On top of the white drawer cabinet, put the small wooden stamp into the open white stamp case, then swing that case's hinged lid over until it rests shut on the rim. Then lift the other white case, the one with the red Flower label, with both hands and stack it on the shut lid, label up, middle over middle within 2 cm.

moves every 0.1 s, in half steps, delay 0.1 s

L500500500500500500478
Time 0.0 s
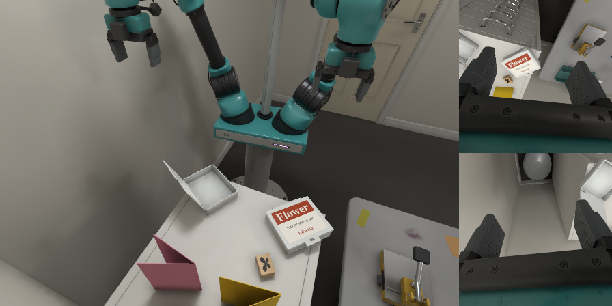C544 R434564407500600500596500471094 L562574382500600499596500472094

L497506492500504500500
L490512478499508502500
L478526458496514505500
L468538436493524508500
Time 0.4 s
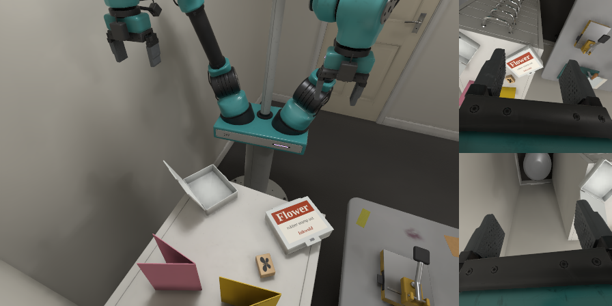C544 R434564407500600500596500471094 L561575379499600499594500467072

L460548421493530508500
L458552417492530509500
L458552414492532509500
L457552412491532508500
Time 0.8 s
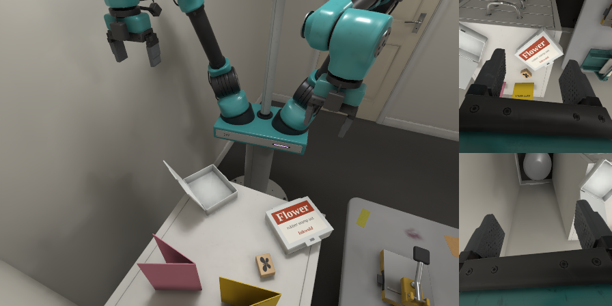C544 R434564407500600500596500472094 L552586361492600495585504447072

L457554415491532508500
L457554415492532509500
L457552415492532509500
L457554412491532508500
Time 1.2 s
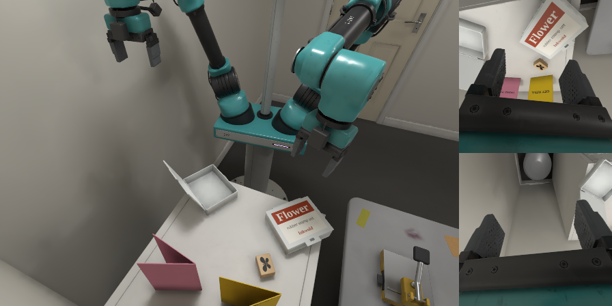C544 R434564407500600500596500472094 L543598343485599492569505428072

L455554414491532508500
L455552414491532511500
L455554414491532511500
L458554417492532509500
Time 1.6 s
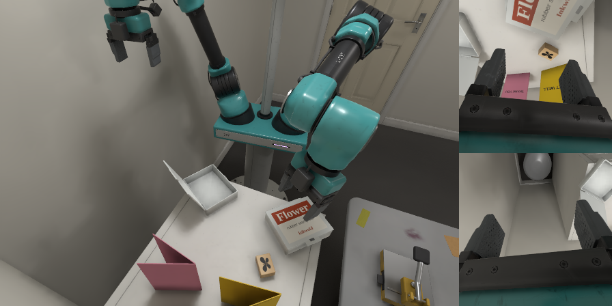C544 R434564407500600500596500472094 L533610324476597491549504413072

L457556421492532509500
L456558428491530508500
L465552443492524506500
L476540463496518505500
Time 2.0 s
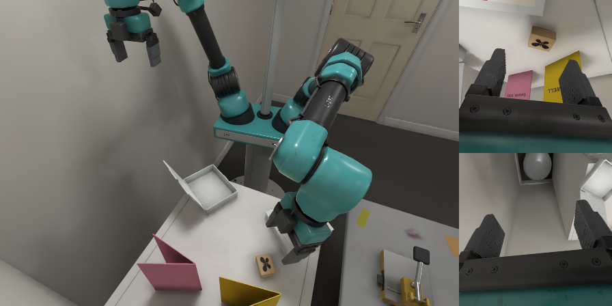C544 R434564407500600500596500472094 L524622307469595492527501404072

L486520483497510503500
hold
L500500500
hold
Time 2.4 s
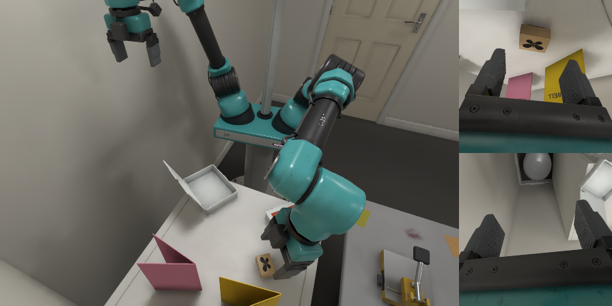C544 R434564407500600500596500472094 L522626304467594493521500402072

hold
L497510500
L492526501
L484546500
L480560499
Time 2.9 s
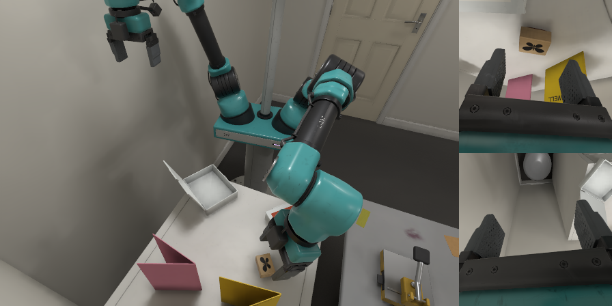C544 R434564407500600500596500472094 L521629304467594493521500402072

L481556497
L486540498
L493522499
hold
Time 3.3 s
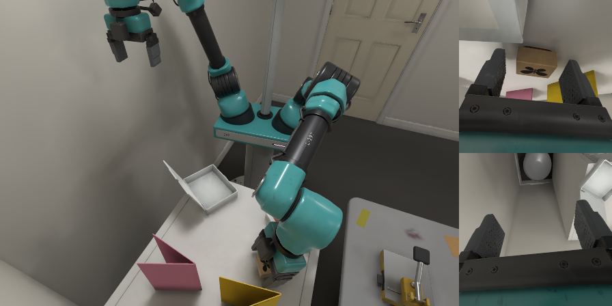C544 R434564407500600500596500472094 L517640304467594493521500402072

hold
L500500500500500500460
L500500500500500500460
L500500500500500500460
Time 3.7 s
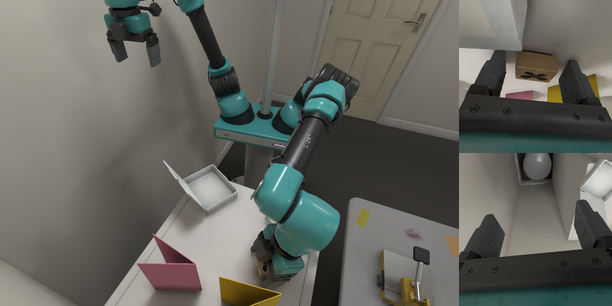C544 R434564407500600500596500472094 L517641303467594493521500402067

L500500500500500500460
L500500500500500500460
L500500500500500500460
L500500500500500500490
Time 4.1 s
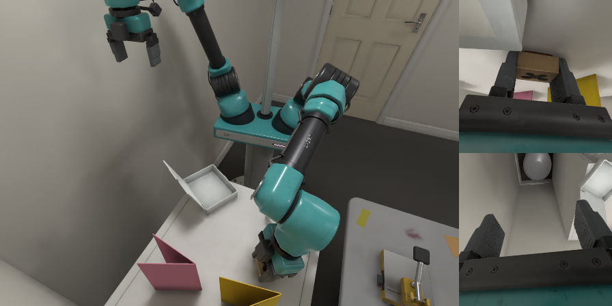C544 R434564407500600500596500472094 L517641303467594493521500402043

L500500500500500500490
L500500500500500500490
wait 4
L504484501
L508470507
L499458523500494500500
L486458541500488500500
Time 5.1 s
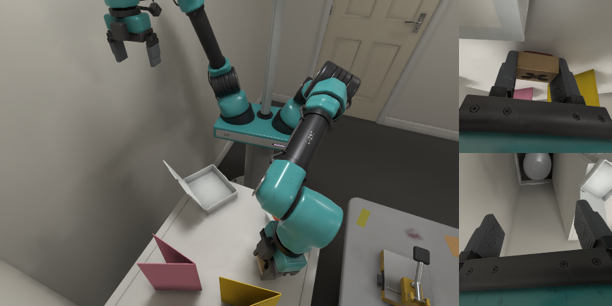C544 R434564407500600500596500472094 L518638304467594493521500402043

L466464563500486500500
L453480579501484498500
L442486585501482498500
L441488587502480501500
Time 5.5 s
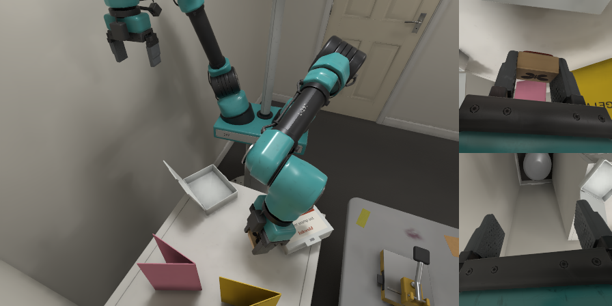C544 R434564407500600500596500471094 L511631317468594489531500405043

L442490585502480501500
L441490587500482500500
L440494585500482500500
L442496585500482500500
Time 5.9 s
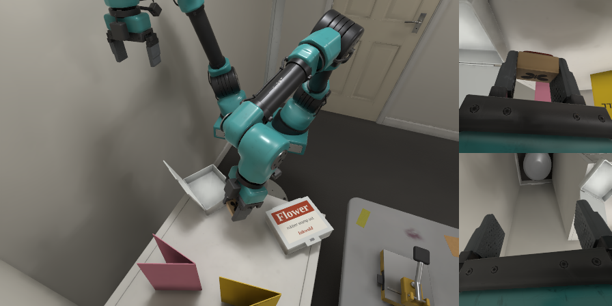C544 R434564407500600500596500472094 L498628336469594485545500411043

L445498582500482500500
L446500578500482500500
L459502557501486498500
L474500536500492500500
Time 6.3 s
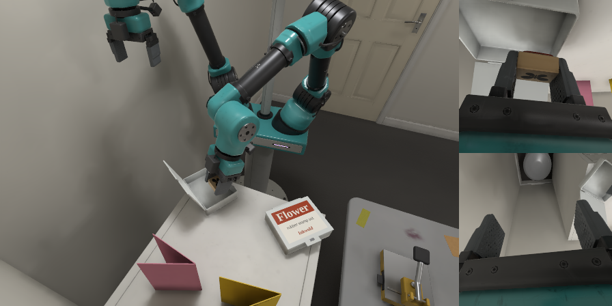C544 R434564407500600500596500472094 L485628354472594480557500418043

L488502516
hold
hold
hold
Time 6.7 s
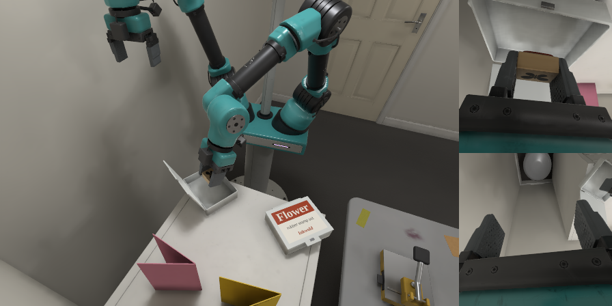C544 R434564407500600500596500472094 L482628359473594479560500420043

L500516500
L499534502
L500544500
L500544500
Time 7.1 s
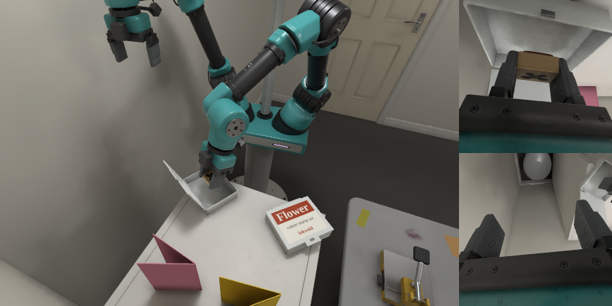C544 R434564407500600500596500472094 L482632359472594480560500420043

L500536500
L499524502
L502512501
L500504500500500500513
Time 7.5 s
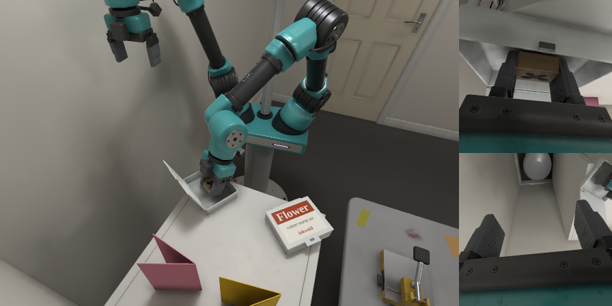C544 R434564407500600500596500472094 L482640359472594479560500420043

hold
hold
hold
hold
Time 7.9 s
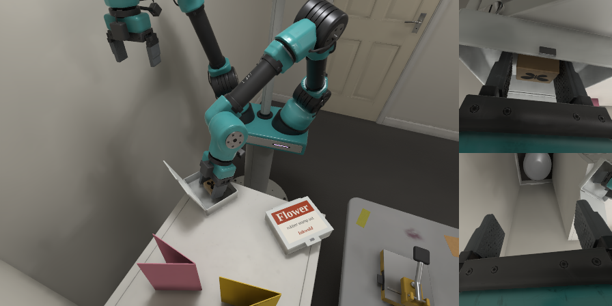C544 R434564407500600500596500472094 L482640359472594479560500420056

hold
R506508487498504499460 L500486500
R513518469497508497460 L502470501502500501500
R523532446497516495460 L503454503503506505500
R532544427495522493460 L508448507508512509500
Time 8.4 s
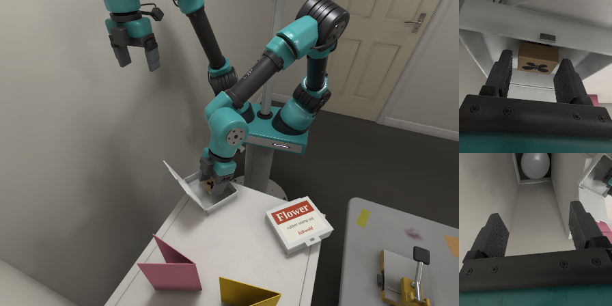C544 R436567403501600499595499467076 L482636359472594480559501419056

R538552414495524490460 L519460511511516515500
R539552412492524491460 L530476518513522519460
R537554411494524492460 L534488522514524520460
R537552411494526492460 L537492521516524522460
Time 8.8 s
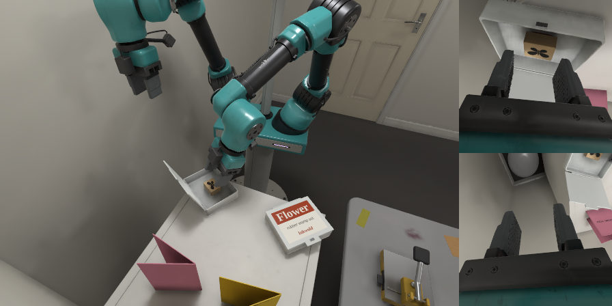C544 R444578384507600494587491451040 L487628362459591493546514413048

R537552411492526491464 L537500521517522520460
R539552409492526491500 L537502521517522520465
R537554411492524491500 L534506522516524522500
R536552412492524491500 L534508519516524522500
